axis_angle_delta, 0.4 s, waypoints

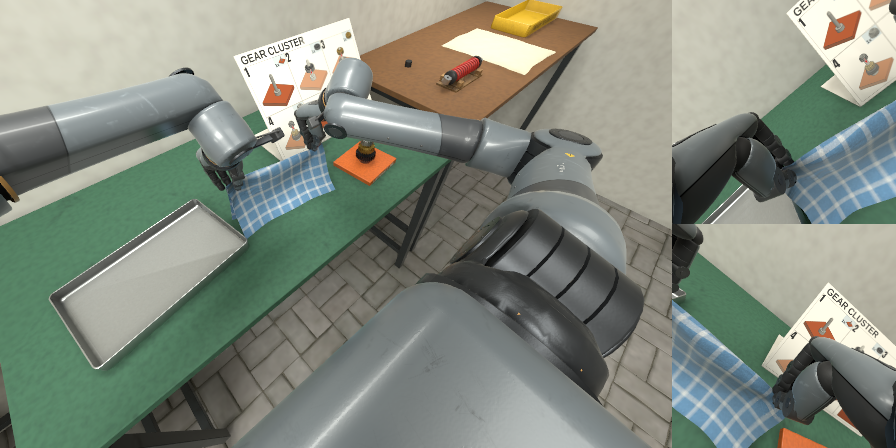R 589 -370 951, 8 0 -100, 100 4 8, 0, tips 17 33 121, 23 42 122, 6 45 123, -13 48 121. L 594 -155 950, 8 1 -100, -100 -4 -8, 0, tips 16 -29 122, 23 -44 122, 6 -44 123, -13 -48 121. Base. Camera 107 -48 1378, 46 -39 -80, -65 -76 0

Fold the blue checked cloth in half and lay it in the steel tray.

right position: 2.0 5.0 6.9; rotation: -0.05 1.00 0.07 0.6; thumb: 0.1 0.8 -0.3; index: -0.1 -0.5 -0.2; middle: 0.0 -0.3 -0.1; ring: 0.0 0.0 0.0
left position: 0.9 5.0 6.9; rotation: -0.03 0.98 -0.18 1.6; gripper: 0.1; thumb: 0.1 -1.3 -0.4; index: -0.1 0.7 -0.3; middle: 0.0 0.2 -0.1; ring: 0.0 0.0 0.0
base: 0.0 0.0 0.0
